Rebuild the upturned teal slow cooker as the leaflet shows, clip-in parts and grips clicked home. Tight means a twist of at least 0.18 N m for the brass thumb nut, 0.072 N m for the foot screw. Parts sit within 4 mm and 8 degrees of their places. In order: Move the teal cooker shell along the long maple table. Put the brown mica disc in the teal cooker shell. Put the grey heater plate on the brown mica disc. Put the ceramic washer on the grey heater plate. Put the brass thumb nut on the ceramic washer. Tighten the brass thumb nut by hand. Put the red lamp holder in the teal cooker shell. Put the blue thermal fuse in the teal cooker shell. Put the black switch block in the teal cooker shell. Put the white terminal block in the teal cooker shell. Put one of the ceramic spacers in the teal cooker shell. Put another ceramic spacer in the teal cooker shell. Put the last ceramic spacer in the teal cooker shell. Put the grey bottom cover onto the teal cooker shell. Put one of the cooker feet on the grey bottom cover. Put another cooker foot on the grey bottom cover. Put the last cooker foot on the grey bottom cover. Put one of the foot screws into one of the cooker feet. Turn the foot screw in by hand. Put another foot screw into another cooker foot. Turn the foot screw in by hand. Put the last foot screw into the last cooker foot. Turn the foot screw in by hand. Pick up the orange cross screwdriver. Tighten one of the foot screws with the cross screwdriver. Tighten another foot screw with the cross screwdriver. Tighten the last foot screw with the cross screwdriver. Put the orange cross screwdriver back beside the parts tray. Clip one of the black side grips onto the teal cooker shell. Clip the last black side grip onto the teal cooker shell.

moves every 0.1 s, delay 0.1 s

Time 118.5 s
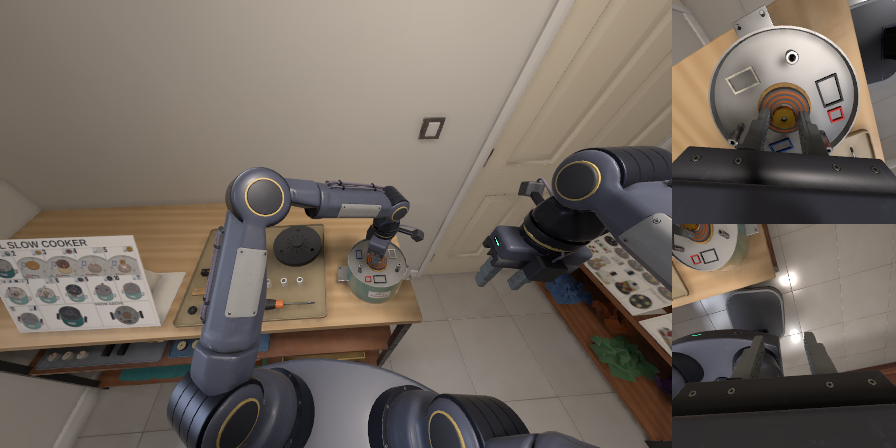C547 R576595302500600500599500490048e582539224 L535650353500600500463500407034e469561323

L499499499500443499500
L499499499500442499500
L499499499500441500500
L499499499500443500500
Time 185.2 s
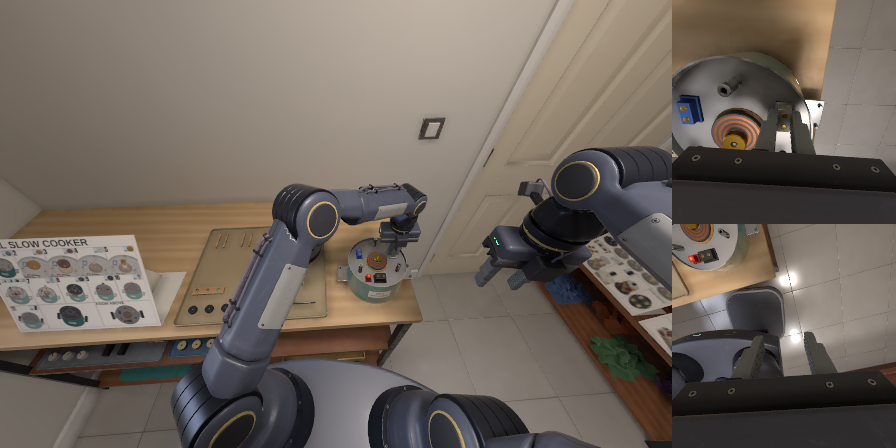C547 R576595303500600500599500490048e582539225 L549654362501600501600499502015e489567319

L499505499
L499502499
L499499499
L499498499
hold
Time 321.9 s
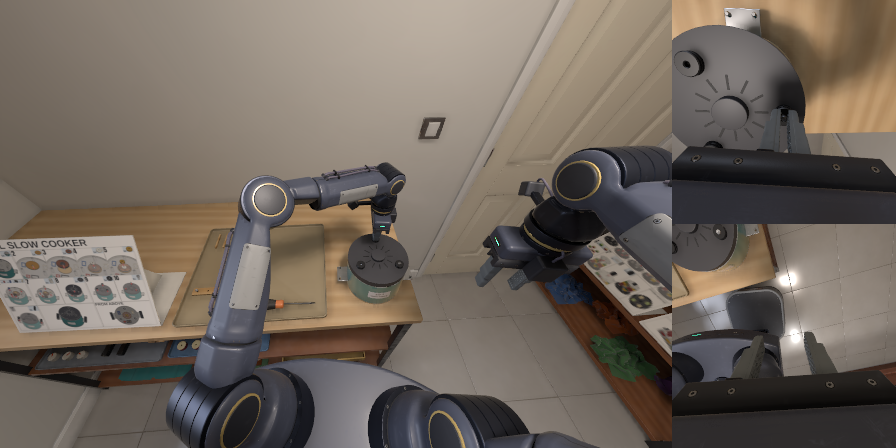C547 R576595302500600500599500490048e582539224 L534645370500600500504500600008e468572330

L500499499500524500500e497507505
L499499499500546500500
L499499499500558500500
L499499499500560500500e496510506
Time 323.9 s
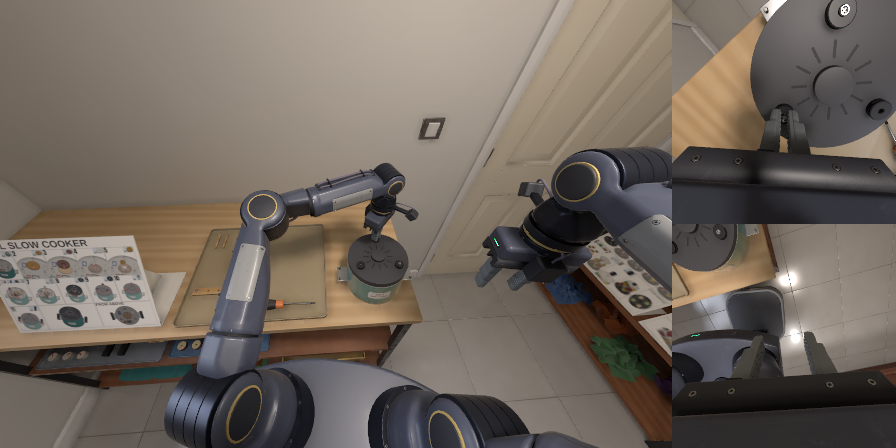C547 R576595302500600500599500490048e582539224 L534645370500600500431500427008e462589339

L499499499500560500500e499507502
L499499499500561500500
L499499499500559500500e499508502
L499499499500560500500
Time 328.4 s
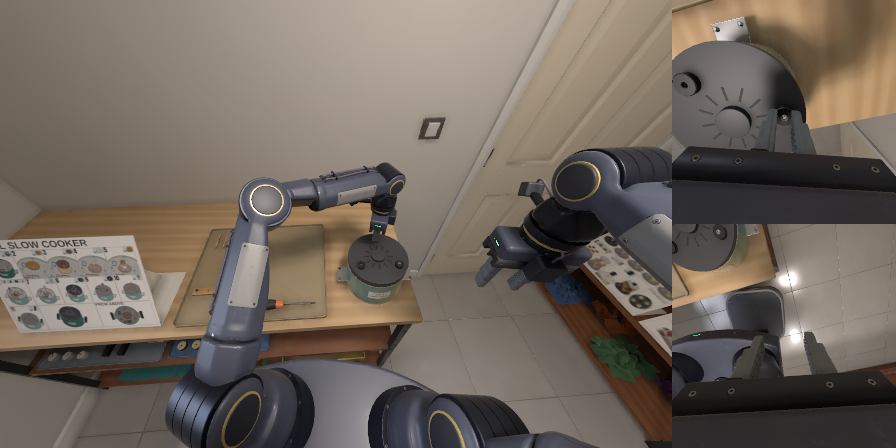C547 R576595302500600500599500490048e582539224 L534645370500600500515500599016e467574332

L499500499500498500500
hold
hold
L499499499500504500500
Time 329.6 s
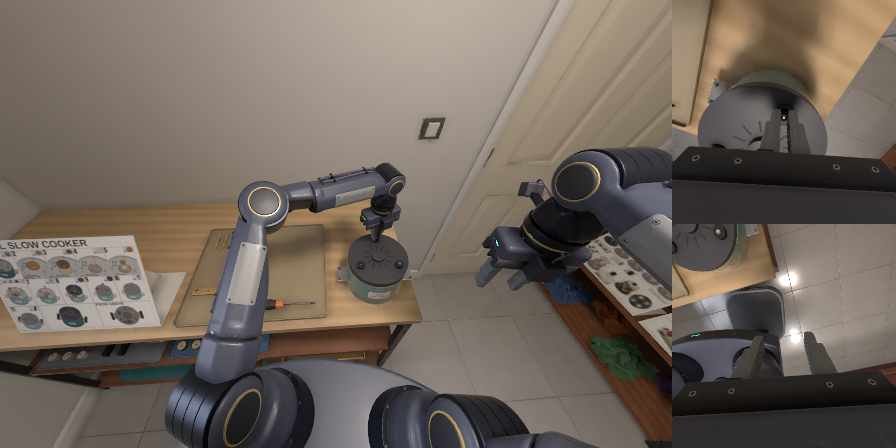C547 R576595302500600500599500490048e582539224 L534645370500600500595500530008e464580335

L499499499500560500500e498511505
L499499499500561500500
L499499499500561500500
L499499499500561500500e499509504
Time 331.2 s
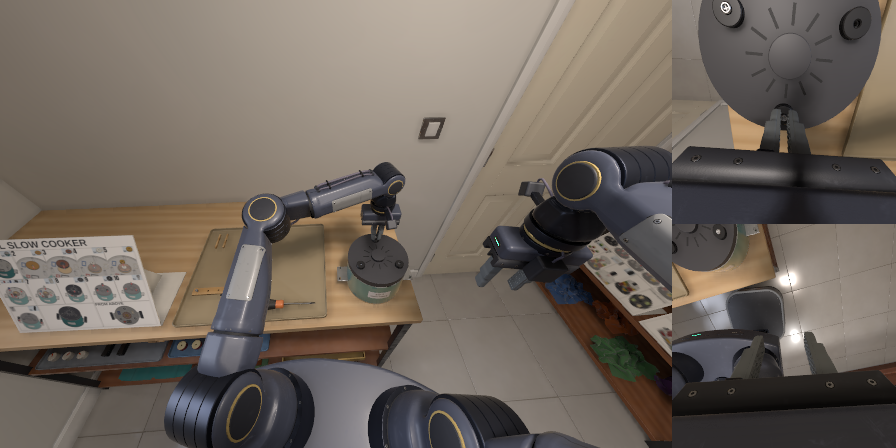C547 R576595302500600500599500490048e582539224 L534645370500600500400500508008e462592340

L499499499500560499500e500506502
L499499499500557500500
L499499499500535500500
hold
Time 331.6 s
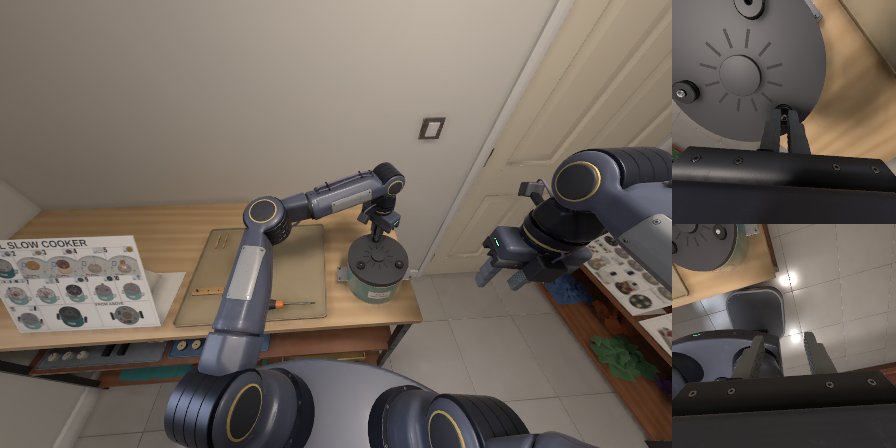C547 R576595302500600500599500490048e582539224 L534645370500600500441500581008e462594340

hold
L499499499500500500500
L499499499500500500510
L499499499500500500508
hold
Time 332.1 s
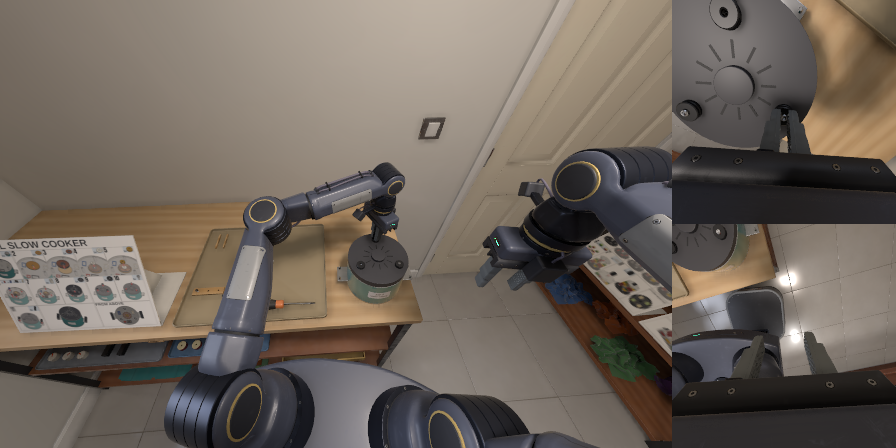C547 R576595302500600500599500490048e582539224 L534645370500600500451500587008e462594340

hold
L499499499500496500500
L499499499500476500500e500501500
L499499499501454500500
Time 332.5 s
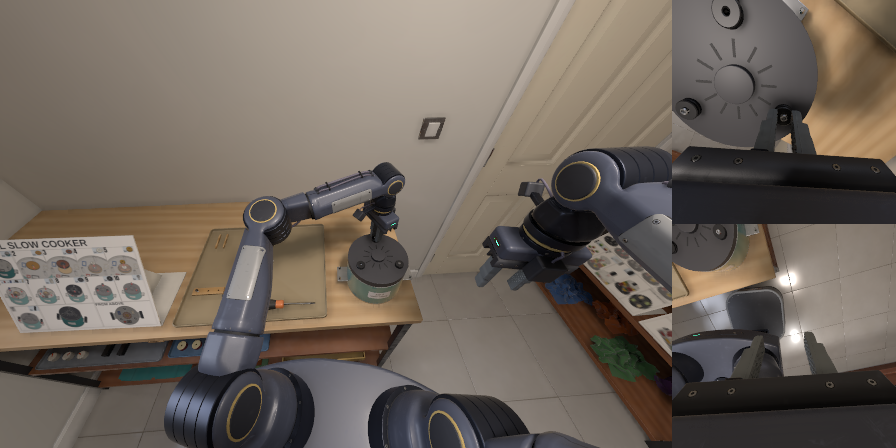C547 R576595302500600500599500490048e582539224 L534645370500600500446500584016e462594340

L499499499501442500500e499497499
L500499498500439499500
L499499499500440499500
L499499499500440500500e501494498
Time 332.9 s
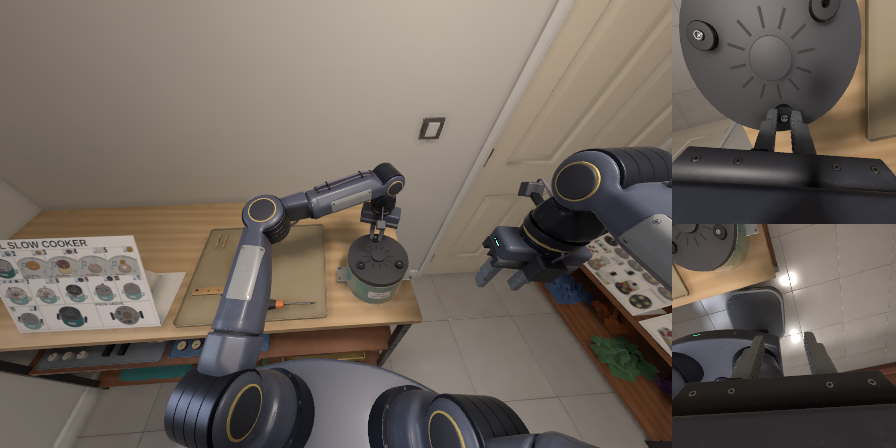C547 R576595302500600500599500490048e582539224 L534645370500600500401500517016e462593340

L499499499500439500500
L499499499500439500500e501497499
L499499499500439500500
L499500499500441500500
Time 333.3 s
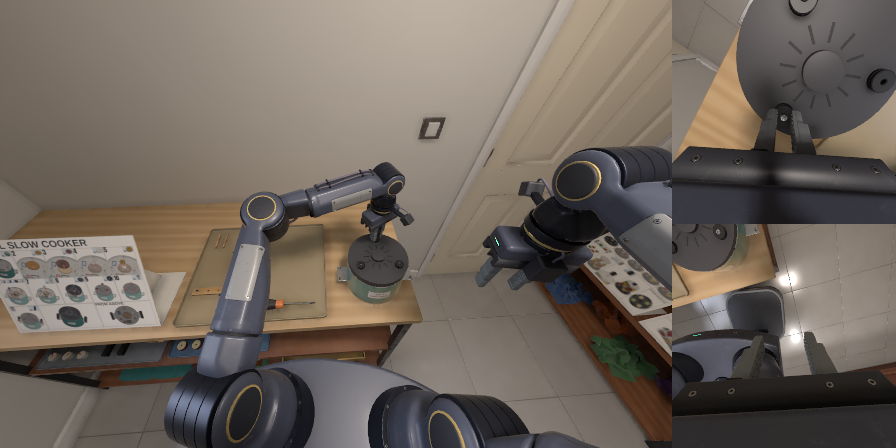C547 R576595302500600500599500490048e582539224 L534644370500600500424500434016e462590339

L499499500500439500500e501494498
L499499499500439500500
L499499499500440500500e501495498
L499499499500440500500
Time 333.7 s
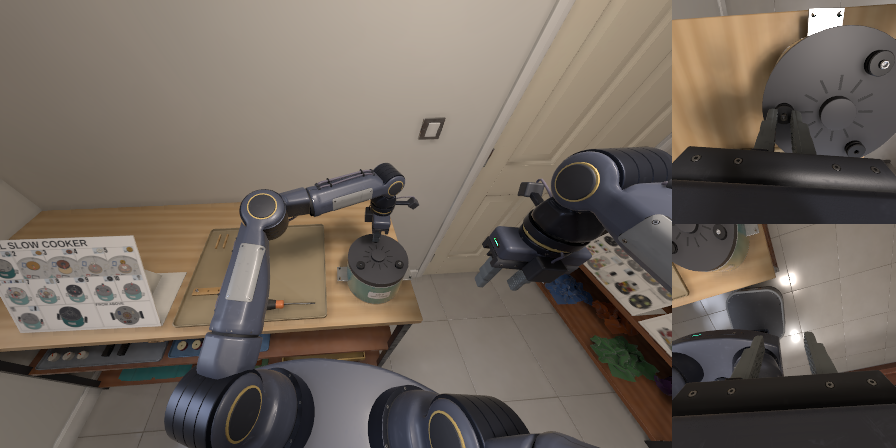C547 R576595302500600500599500490048e582539224 L534645370500600500503500400016e462587338

L499499499500440499500
L499499499500440499500e501493497
L499499499500441500500
L499499499500439500500e503494497
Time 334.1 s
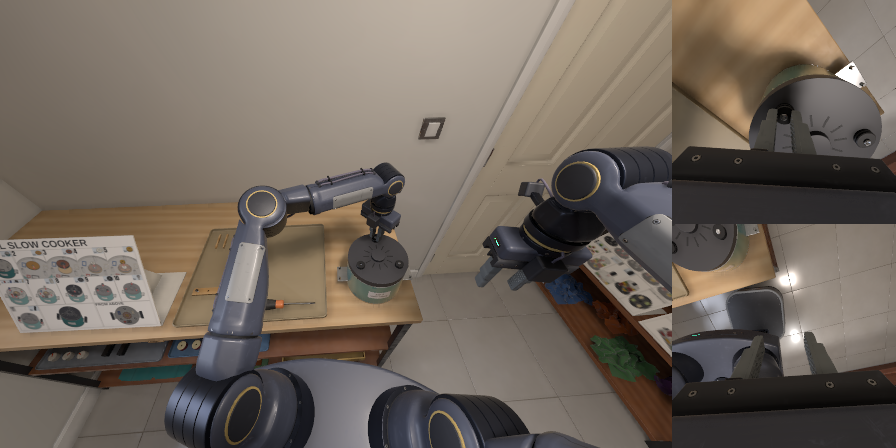C547 R576595302500600500599500490048e582539224 L534645370500600500579500438016e463584337

L500499499500439500500
L499499499500440499500e502492497
L499499499500440500500
L499499499500439500500e503494497
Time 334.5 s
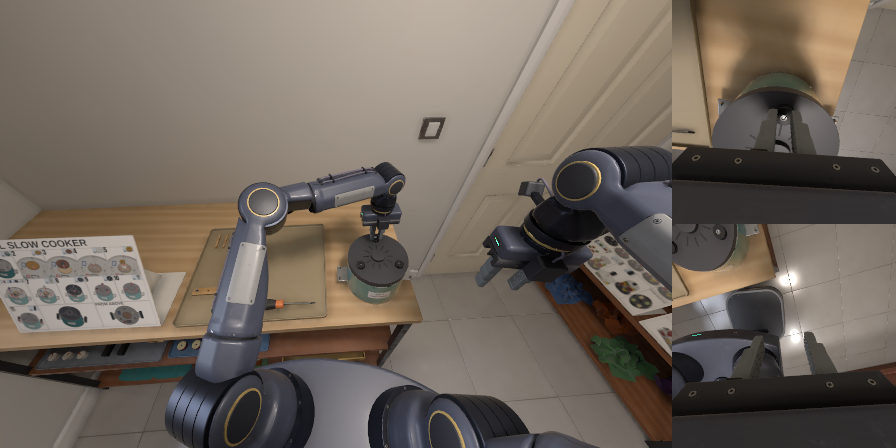C547 R576595302500600500599500490048e582539224 L534644370500600500598500522016e464581335

L500499499500439500500
L499499499500441499500
L499500499500441500500e502491494
L499500499500445500484
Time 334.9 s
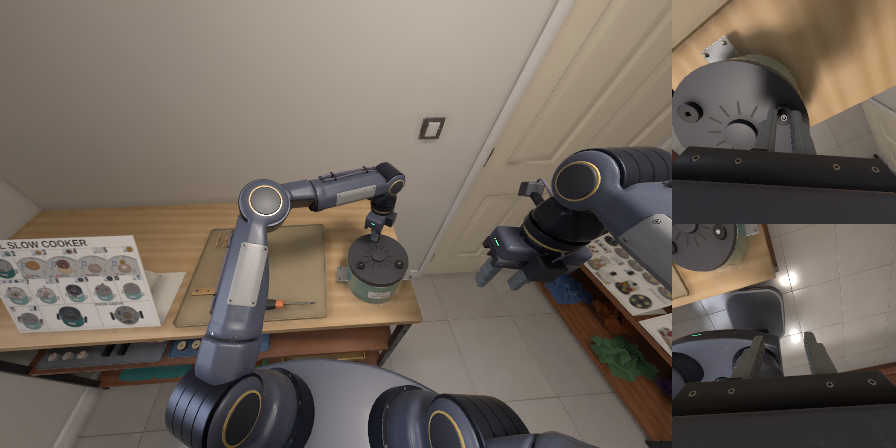C547 R576595302500600500599500490048e582539224 L534645370500600500545500589016e465577333

L499500499500464500500
L499499499501487500500
hold
L499499499500500500500
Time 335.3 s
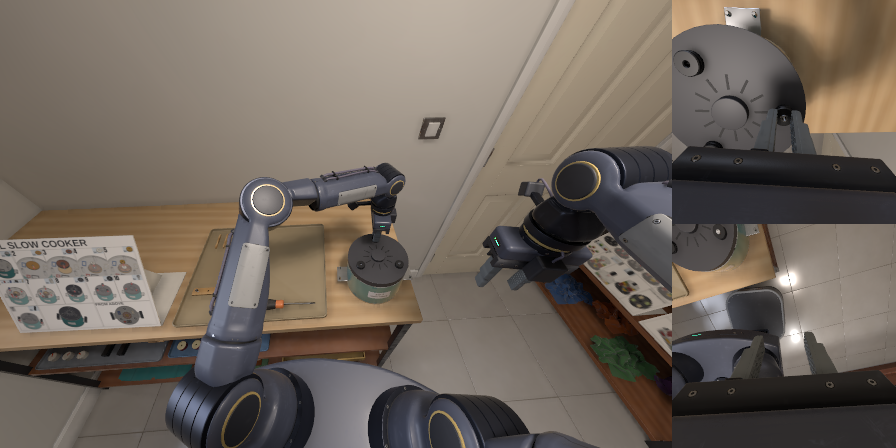C547 R576595302500600500599500490048e582539224 L534645370500600500504500600010e467574332

hold
L499499499500504500500
L499499499500524500500e497507504
L499500499500547500500
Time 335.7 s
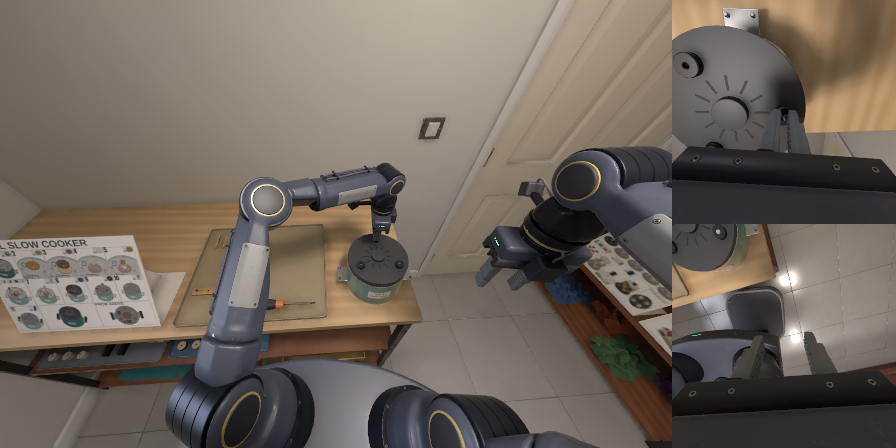C547 R576595302500600500599500490048e582539224 L534645370500600500510500600008e467574332

L499500499500558500500
L499500499500559500500e496510506
L499500499500560500500
L499499499500560500500e497511506
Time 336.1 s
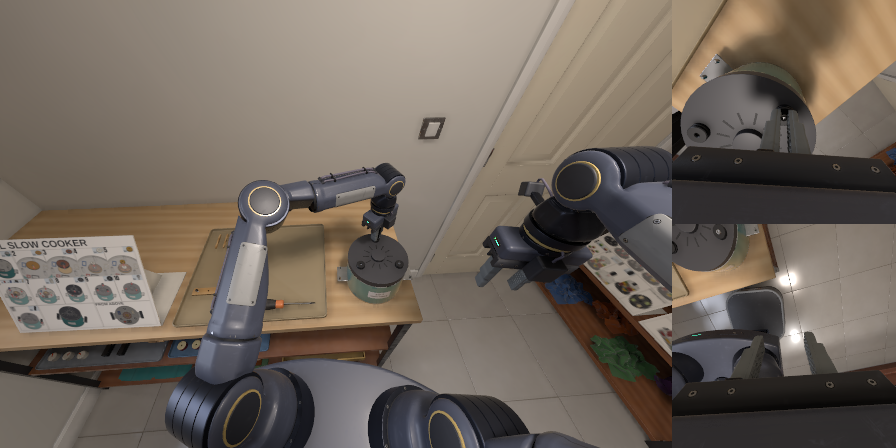C547 R576595302500600500599500490048e582539224 L534645370500600501580500559008e465578334

L499500499500560500500
L499500499500559500500
L499500499500560500500e499510505
L499500499500561500500
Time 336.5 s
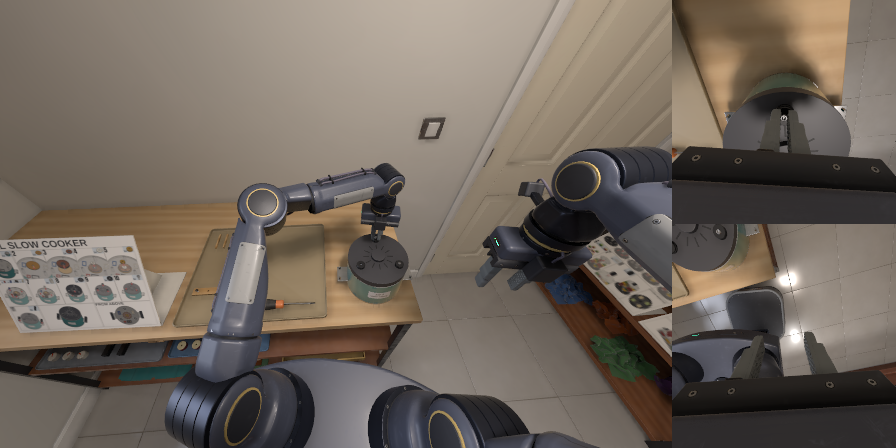C547 R576595302500600500599500490048e582539224 L534645370500600500597500476008e463581336

L499500499500560500500e499510504
L499500499500561500500
L499500499500559500500e500509504
L499500499500560500500
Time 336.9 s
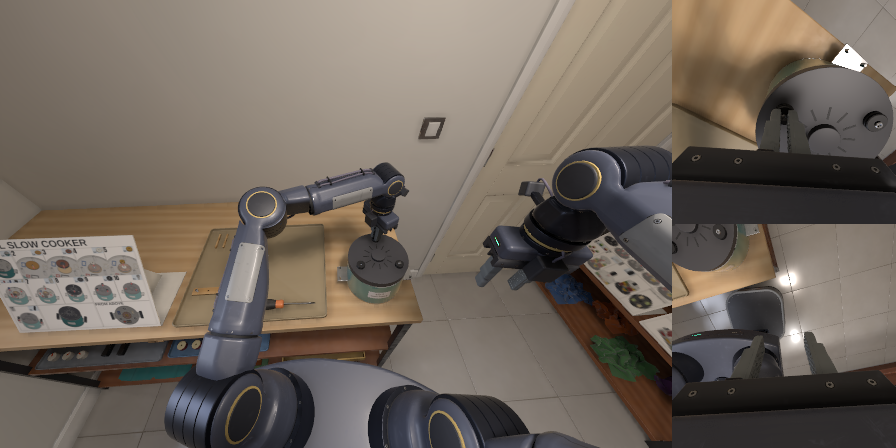C547 R576595302500600500599500490048e582539224 L534645370500600500544500410008e463585337

L499500499500561500500e500509503
L499499499500561500500
L499500499500561500500e500509503
L499500499500559500500
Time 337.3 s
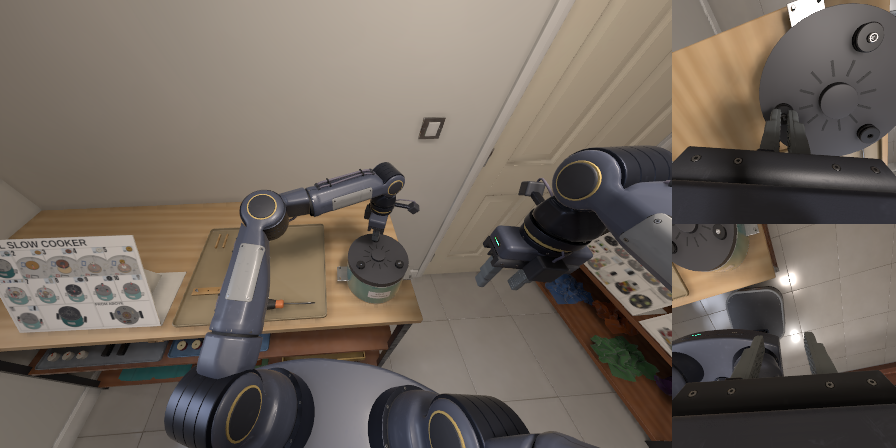C547 R576595302500600500599500490048e582539224 L534645370500600500447500415008e462589339

L499500499500559500500e499507502
L499500499500560500500
L499500499500561500500e500508502
L499500499500560500500
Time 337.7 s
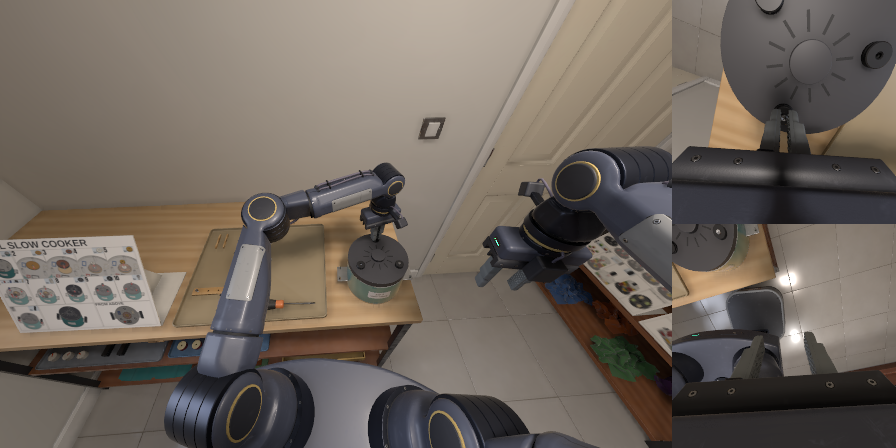C547 R576595302500600500599500490048e582539224 L534645370500600500403500475008e462591340

L499500498500560500500e500507502
L499500498500560500500
L499500499500561500500e501507502
L499500499500556500500
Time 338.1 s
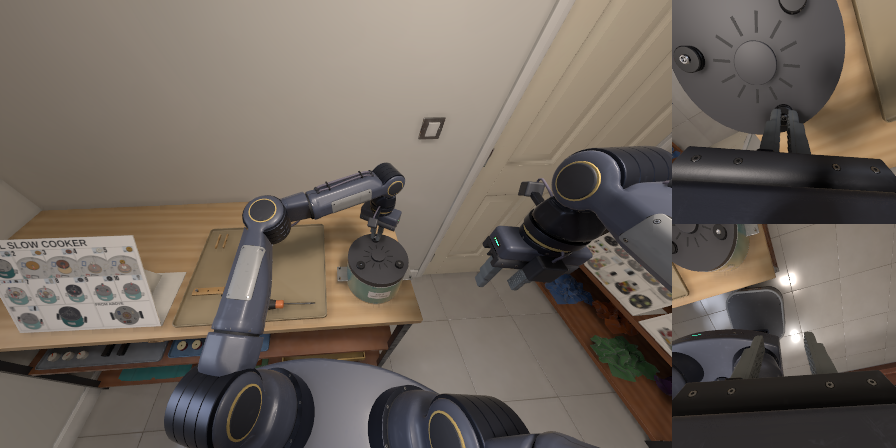C547 R576595302500600500599500490048e582539224 L534645370500600500419500558008e462593340

L499500499500537500500
hold
hold
hold
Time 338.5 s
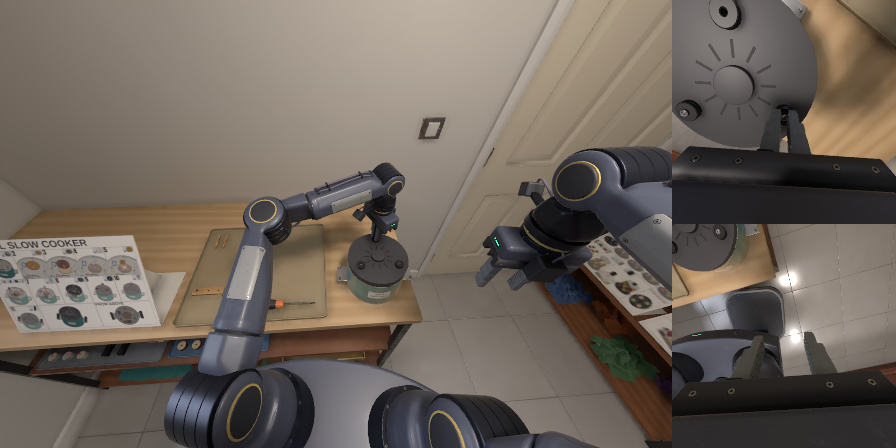C547 R576595302500600500599500490048e582539224 L534645370500600500451500587008e462595341

L499500499500500500510
L499500499500500500506
hold
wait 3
L499496498
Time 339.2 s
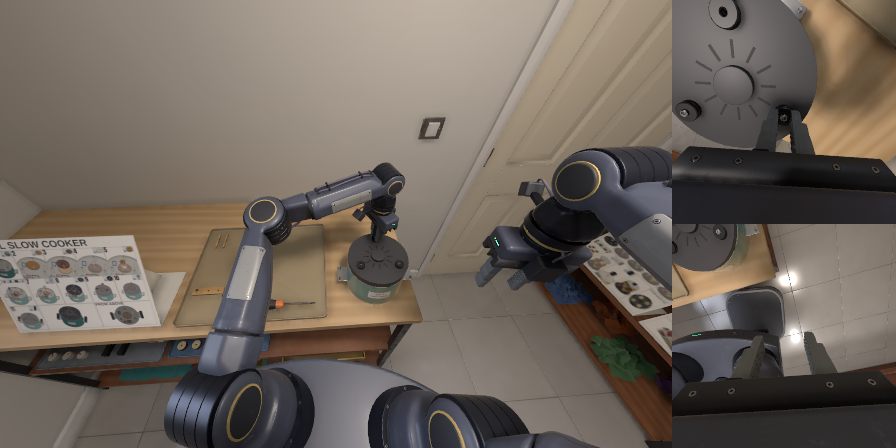C547 R576595302500600500599500490048e582539224 L534645370500600500451500587014e462595341

L498490498500499500500
L493483498500493500508
L484478496500482500500e486490498
L474482494500471500500e476491499
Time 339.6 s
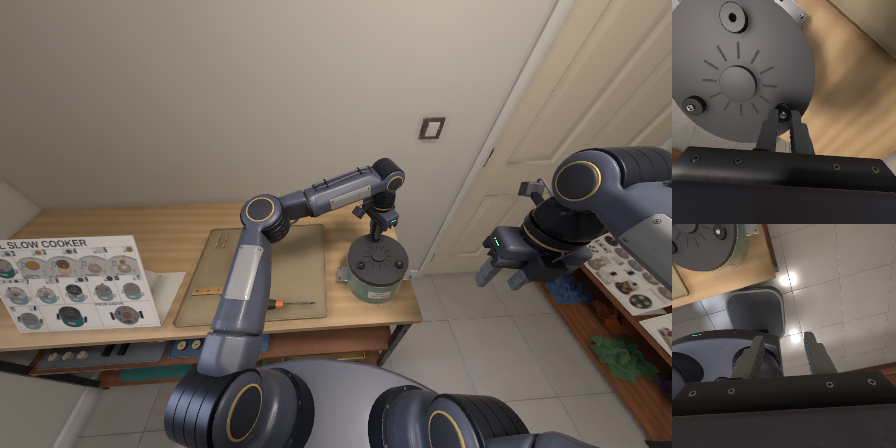C547 R576595302500600500599500490048e582539224 L532640369500600500445500583014e461592340

L468492493500464500500e467492498
L466499493500461500500e465492497
L465501493500461500500e465493495
L465501492500460500500e465492493
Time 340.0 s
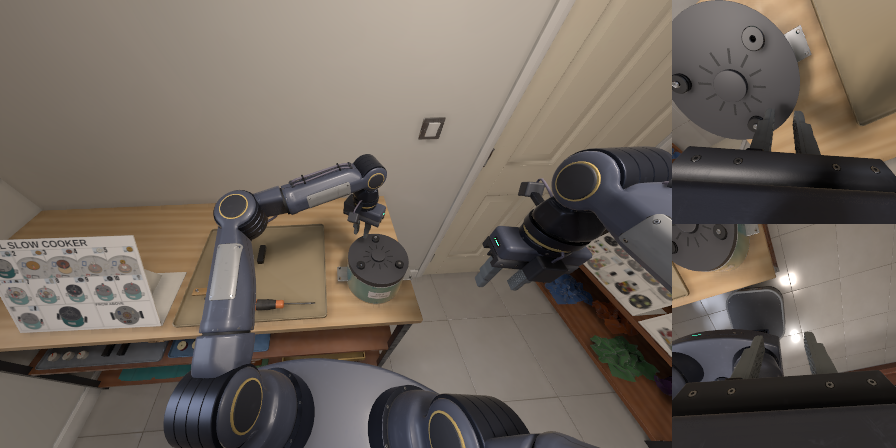C547 R576595302500600500599500490048e582539224 L518637366500600500407500538022e445588338

L465502492500460500500e465492491
L466501492500460500500e468491490
L465502492500460500500e469490488
L466502492499460500500e470489486
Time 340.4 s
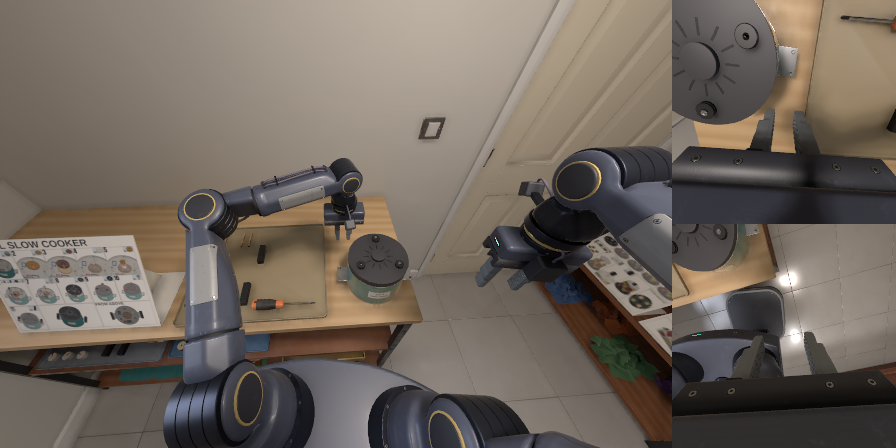C547 R576595302500600500599500490048e582539224 L503638363500600501402500479022e430584334

L467503493499461500500e472490485
L467504493500461500500e473490484
L466504492500460500500e473489482
L465504492500460500500e474488480
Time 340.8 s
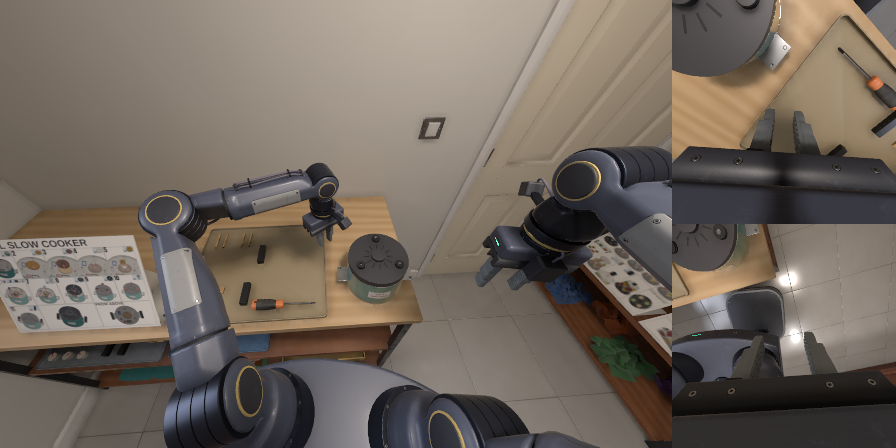C547 R576595302500600500599500490048e582539224 L489640360500600500430501429022e418579326

L466505492500460500500e477488479
L467505492499460500500e479488478
L467505493499460500500e480488477
L466506492500460500500e482487476
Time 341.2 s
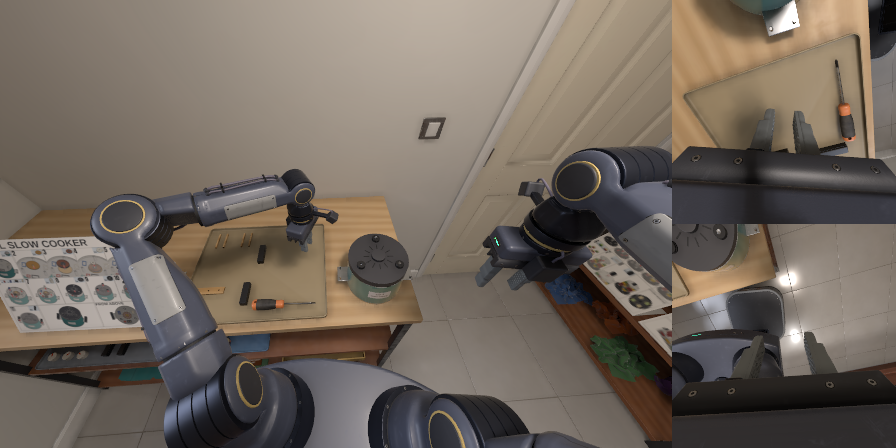C547 R576595302500600500599500490048e582539224 L475642358500600500482500402022e409573317

L467507492500461500500e484487476
L467507492500461500500e486487476
L466507493500460500500e488487476
L467506493500461500500e490487476
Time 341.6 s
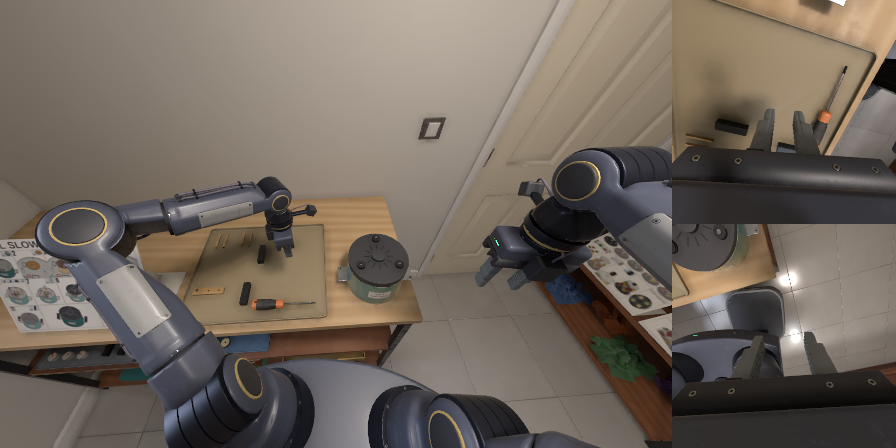C547 R576595302500600500599500490048e583539224 L463646355500600500532500405022e404569308

L467506493500461500500e493487476
L467506492500460500500e494487476
L468506492500461500500e496488478
L468507492500461500500e498488479
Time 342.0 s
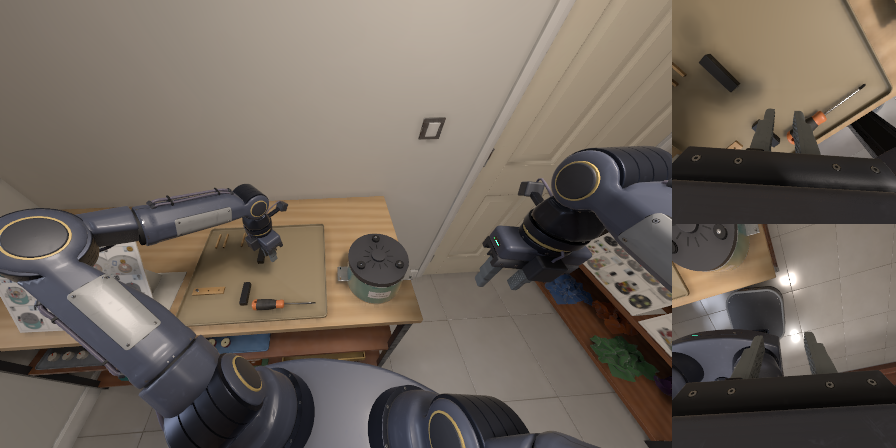C547 R576595303500600500599500490048e583539224 L449648352500600500579500439022e400564298

L467507492500460500500e499489480
L467506492500460500500e500490482
L467506493500461500500
L467507492500461500500
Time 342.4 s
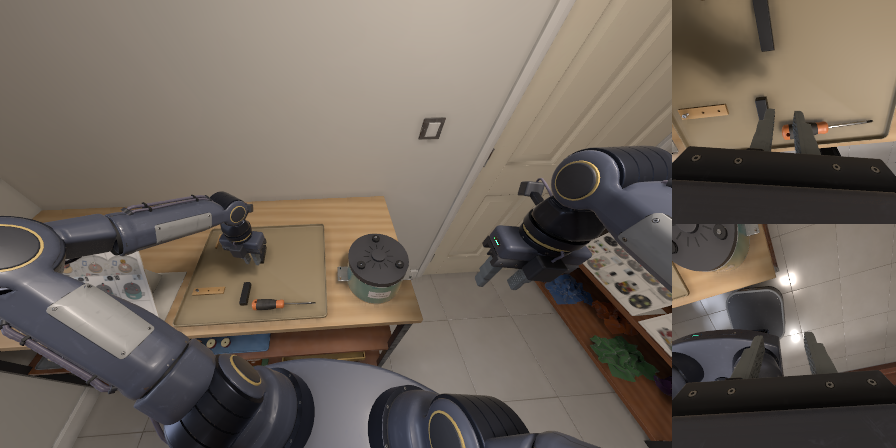C547 R576595303500600500599500490048e583539224 L434652349500600500600500494022e399559289

L468507492500461500500
L467507492500460500500
L466506493500460500500e500496490
L468506493500461500500e498498491
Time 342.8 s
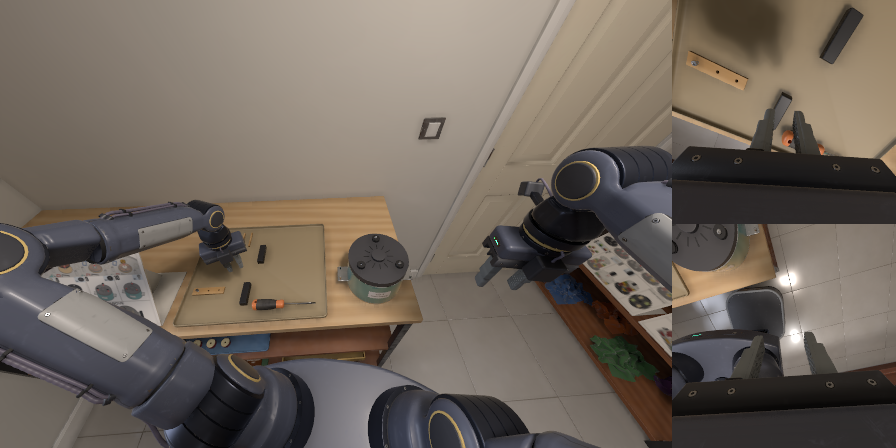C547 R576595303500600500599500490048e583539224 L420655346500600500587500550022e401555283

L468507492500461500500e499498493
L467507493500460501500e500498494
L467506493500461501500
L468506493500461500500
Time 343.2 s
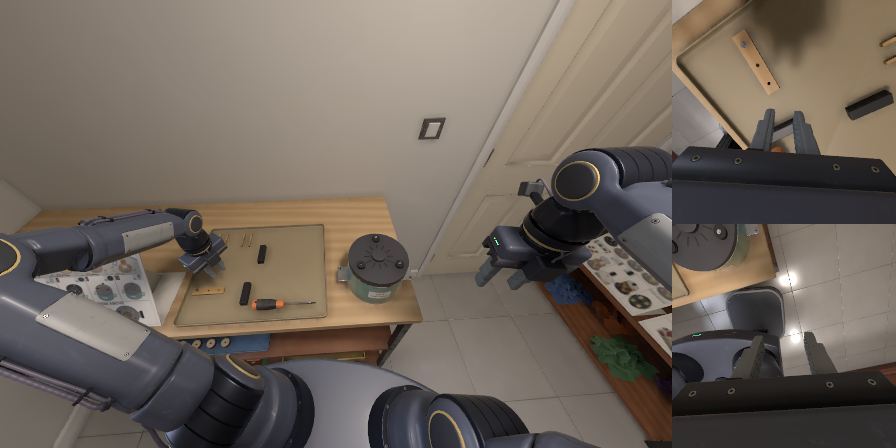C547 R576595303500600500599500490048e583539224 L405658343500600500538500593022e400554280

L467506492500461500500
L468508492500461500500
L467511492500460500500e494505500
L472517494500466500500e490510503
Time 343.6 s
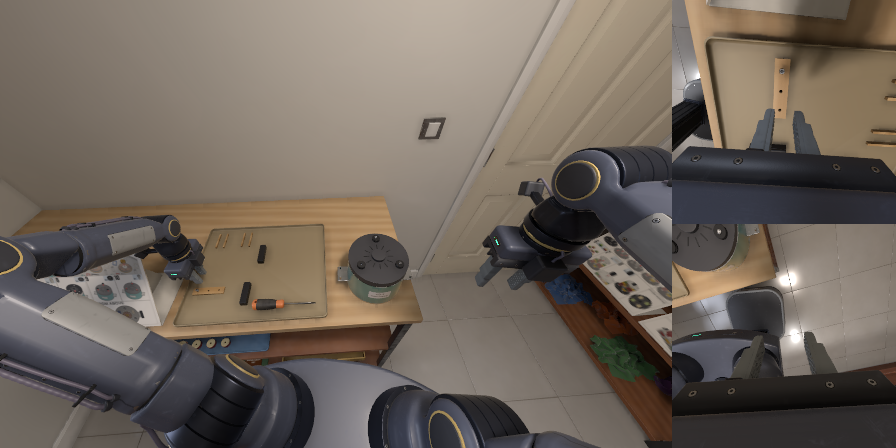C547 R576595303500600500599500490048e583539224 L392661341500600500487500599022e400554279

L478525495500475501500e488514507
L487527497500484501500
L495522498
L499513499501498500500
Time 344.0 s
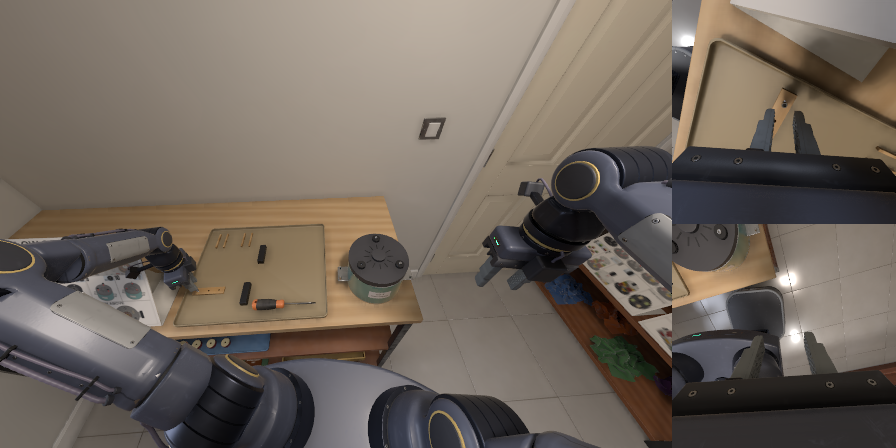C547 R576595303500600500599500490048e583539224 L384672339500600499456501590022e395559282

L501505499
hold
hold
hold
hold
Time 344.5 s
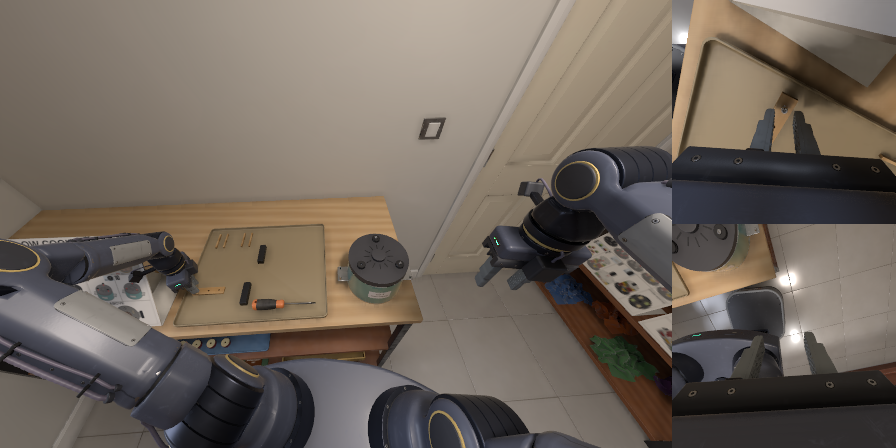C547 R576595303500600500599500490048e583539224 L384674339500600500455500589022e394561283

hold
L502499500
hold
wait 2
L499503498
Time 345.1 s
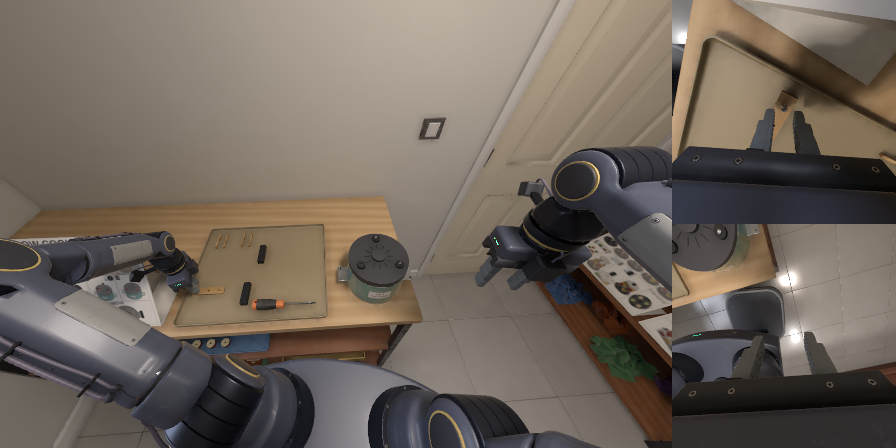C547 R576595303500600500599500490048e583539224 L385674339500600500455500589022e394561283

L497507497
L497509498
L499508499
L501505499
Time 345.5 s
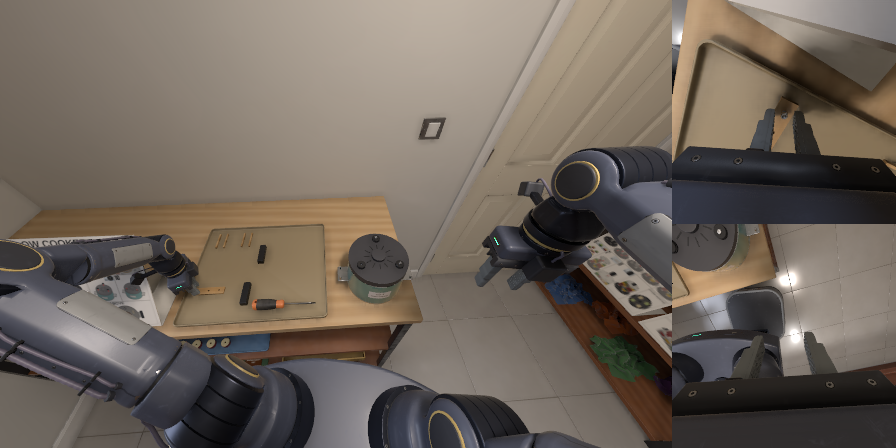C547 R576595303500600500599500490048e583539224 L384677338500600500455500589022e393563284

hold
hold
L500499499500500500478
hold
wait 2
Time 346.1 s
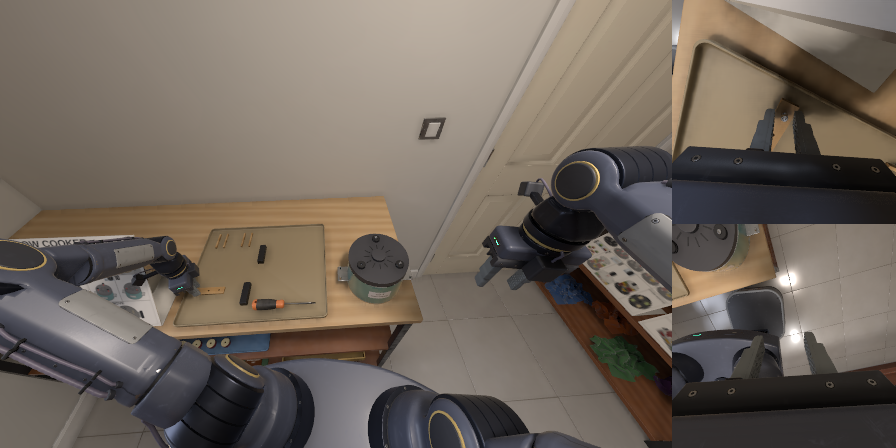C547 R576595303500600500599500490048e583539224 L384678338500600500455500589021e393563284

hold
hold
hold
hold
L501493500
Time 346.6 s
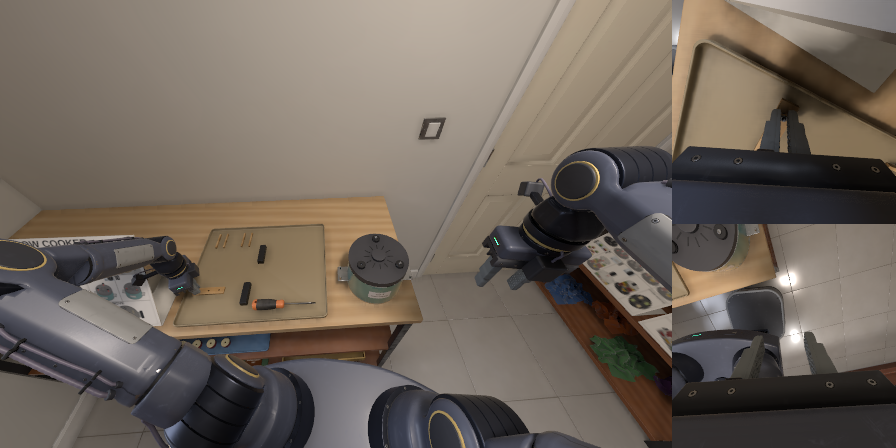C547 R576595303500600500599500490048e583539224 L384678338500600500455500589008e393563284

L502484500
L506471499
L513461499500501500500
L526459500e520476487
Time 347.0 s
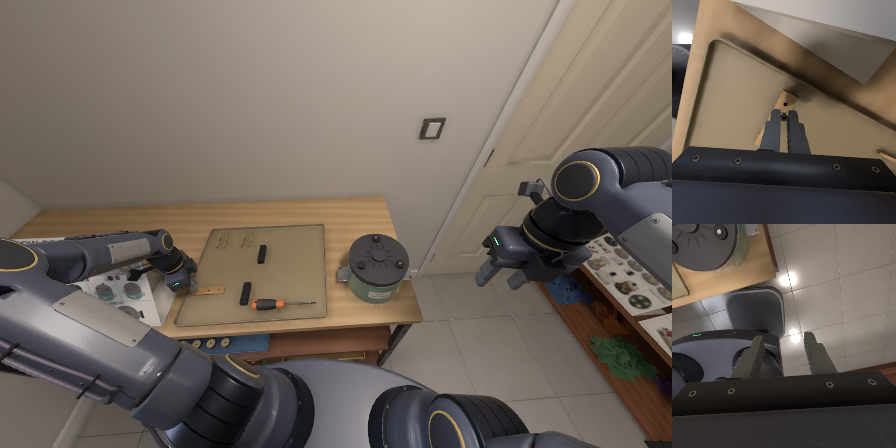C547 R576595303500600500599500490048e583539224 L385670338500600500455500589008e396559282

L538464500500502500500e521478489
L547472501500502500500e521481493
L551481501499502500500e518486498
L553485502499503500500e515489500
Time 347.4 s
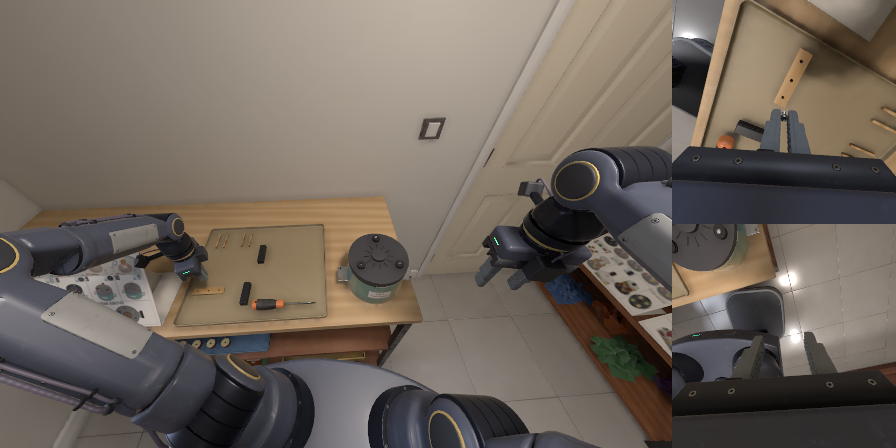C547 R576595303500600500599500490048e583539225 L402656339500600500458500591008e405549278

L553485501500503500500e513491501
L554485501500503499500
L554486501500502499500
L553486501500502500500
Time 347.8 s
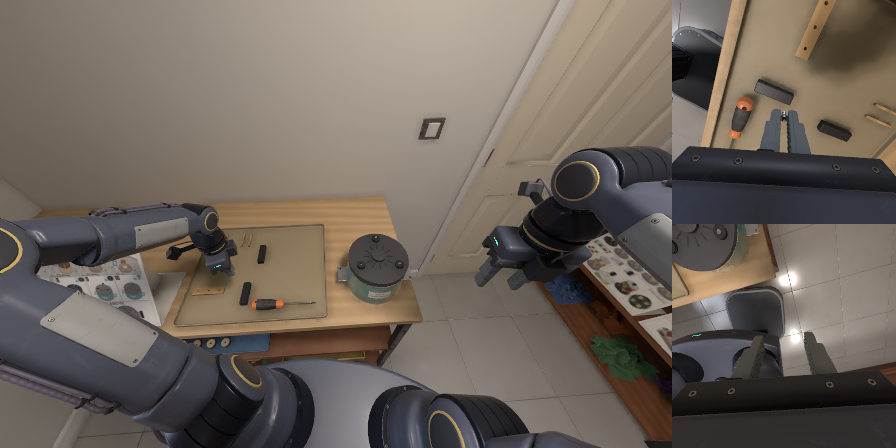C547 R576595303500600500599500490048e583539225 L425650340500600500462500592008e411545278

L553485501500503500500
L554485502500503499500
L554485502500503499500e505503516
L553486501e505505520
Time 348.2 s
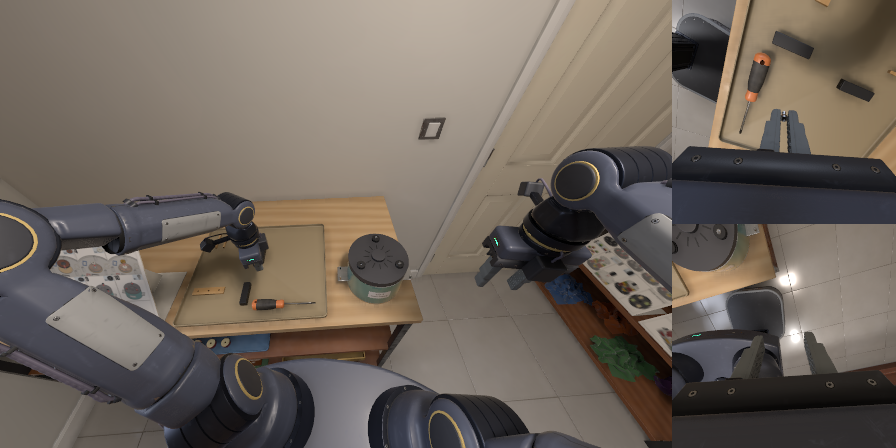C547 R576595303500600500599500490048e582539224 L450643341500600500466500594008e415545284

L554486501500502500500e508505523
L554485501500503500500e511505526
L554485501500503499500e514506528
L554486501500503499500e518507529
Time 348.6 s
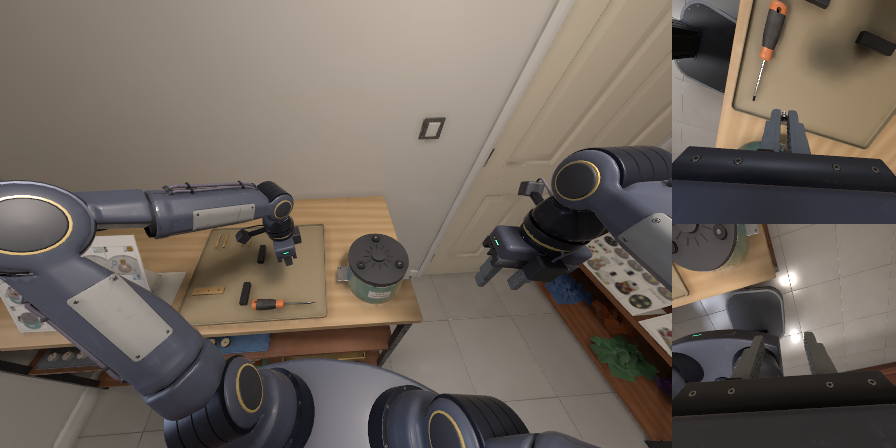C547 R576595303500600500599500490048e582539224 L473637342500600500469500595008e420547295

L553487501e522507530
L554489501500502500500e526508531
L554491501500503500500e533506527
L555495501501503500500e543501520
